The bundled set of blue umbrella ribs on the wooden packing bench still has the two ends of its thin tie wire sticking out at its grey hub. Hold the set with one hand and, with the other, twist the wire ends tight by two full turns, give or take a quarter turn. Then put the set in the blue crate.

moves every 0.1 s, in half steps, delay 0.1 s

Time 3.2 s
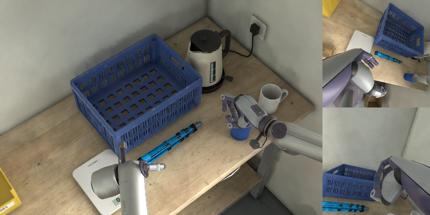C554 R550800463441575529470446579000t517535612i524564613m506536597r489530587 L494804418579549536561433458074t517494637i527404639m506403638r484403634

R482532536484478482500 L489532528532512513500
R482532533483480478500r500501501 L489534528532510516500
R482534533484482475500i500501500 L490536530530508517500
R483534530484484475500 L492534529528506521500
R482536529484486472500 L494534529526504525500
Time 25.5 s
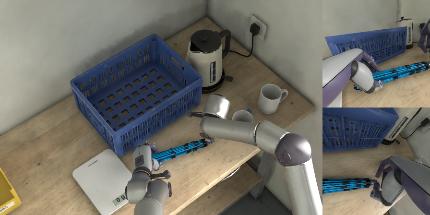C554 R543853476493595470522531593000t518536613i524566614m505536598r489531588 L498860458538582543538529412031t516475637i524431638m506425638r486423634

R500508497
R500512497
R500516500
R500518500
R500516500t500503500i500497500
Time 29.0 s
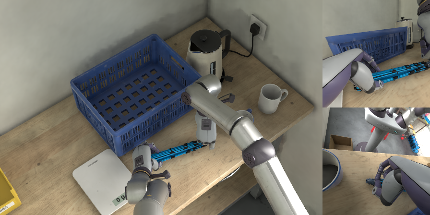C554 R542857476497595531506531405000t517543612i523553613m506532579r489528571 L497860458538582543538529412031t516475637i524431638m506425638r486423634

R499504496499432498500m500501507r500500505
R499504496499452498500m500501506r500500506
R498504497500470497500m500501504
R498504497500488497500m500501503r500500503
hold
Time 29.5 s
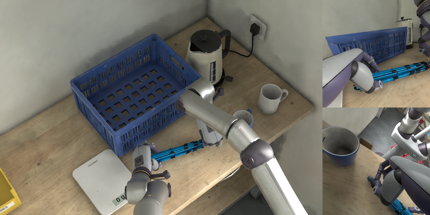C554 R542857476483595526550531419000t517544612i523554612m505533587r489528578 L497860458539582543537529412031t516475637i524431638m505425638r486423634

hold
Rm500500501
R496502498t500501500i500502501m500500503r500501503
R496500498499504498500t500496501i501508502m500502507r500502507
R498496497500508500500t500493501i501512502m500503509r500502509
R498488497502518499500t500492502i501512501
R499482498502534499500t500495501
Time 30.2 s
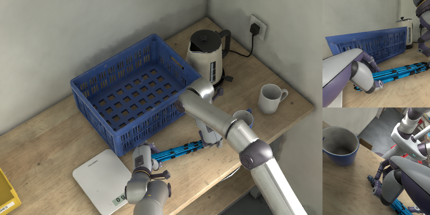C554 R542857475484595526548531418000t517541612i524561614m506535595r489530585 L498860458539582543537529412031t516475637i524431638m505425638r486423634

R497486500500556500500t500498500i500502500 Lt503462486i498522491r500507498
R498490501500576500500
R497494502500592500500
R498498504498600501500
R498498504498602501500
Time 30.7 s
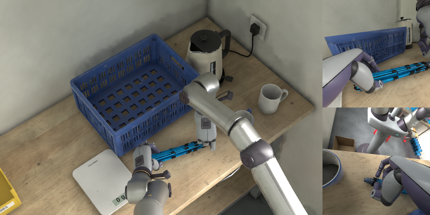C554 R542854476502595532495532405000t517536613i525567614m505536598r489530588 L498860458539582543537529412031t517475637i524431638m506425638r486423634

R498498504500604500500
R498498504501604502500
R499498506501604502500
R501496504501604502500
R501498504501604502500
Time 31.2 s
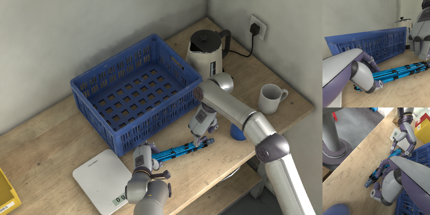C554 R542853476528595515418532452000t517536613i525567614m506536598r489530588 L498860458539582543537529412031t517475637i524431638m505425638r486423634

R504498505502604503500
R504498505501602502500
R504496502501600502500
R503496500503598500500
R503496500503592500500
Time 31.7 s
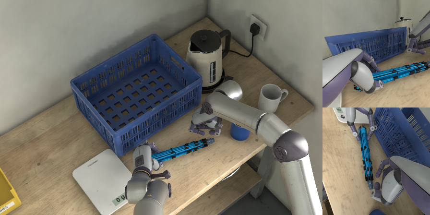C554 R543853476528595485415532542000t517536613i525567614m505536598r489530588 L498860458539582543537529412031t517475637i524431638m505425638r486423634

R503498500503586500500
R503500500502564499500
R502500499500544500500
R502500499500524500500
hold
